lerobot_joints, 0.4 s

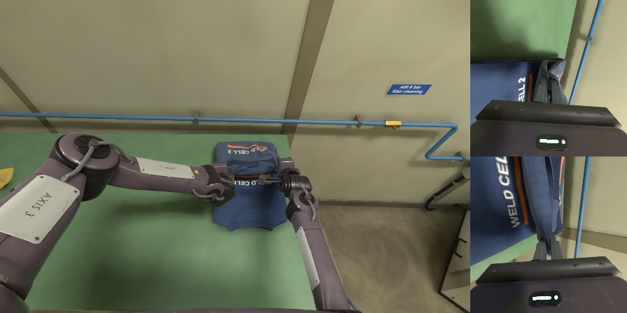R joints 5 -8 1 75 1 -29 80, 634 -165 932, 78 6 -62, 62 5 78, 8. L joints 71 9 -128 69 -20 -51 56, 615 54 932, 78 7 -63, 63 5 78, 6. Torso joints 940. Base. Head 0 52. Camera 132 0 1644, 61 0 -79, 0 -100 0
{"right_j1.pos": 5.1, "right_j2.pos": -7.9, "right_j3.pos": 1.1, "right_j4.pos": 75.0, "right_j5.pos": 1.3, "right_j6.pos": -28.6, "right_j7.pos": 79.9, "right_grip.pos": 7, "left_j1.pos": 71.0, "left_j2.pos": 8.8, "left_j3.pos": -127.7, "left_j4.pos": 68.8, "left_j5.pos": -20.4, "left_j6.pos": -51.2, "left_j7.pos": 56.3, "left_grip.pos": 6, "t1.pos": 939.9, "forward.pos": 0.0, "left.pos": 0.0, "turn_left.pos": 0.0, "pan.pos": 0.0, "tilt.pos": 51.9}

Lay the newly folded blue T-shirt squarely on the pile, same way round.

{"right_j1.pos": -0.4, "right_j2.pos": -7.8, "right_j3.pos": 1.3, "right_j4.pos": 77.2, "right_j5.pos": 0.4, "right_j6.pos": -26.5, "right_j7.pos": 79.9, "right_grip.pos": 4, "left_j1.pos": 68.4, "left_j2.pos": 8.0, "left_j3.pos": -130.3, "left_j4.pos": 70.8, "left_j5.pos": -19.4, "left_j6.pos": -54.3, "left_j7.pos": 58.5, "left_grip.pos": 3, "t1.pos": 940.3, "forward.pos": 0.1, "left.pos": 0.1, "turn_left.pos": 0.0, "pan.pos": 0.0, "tilt.pos": 52.0}
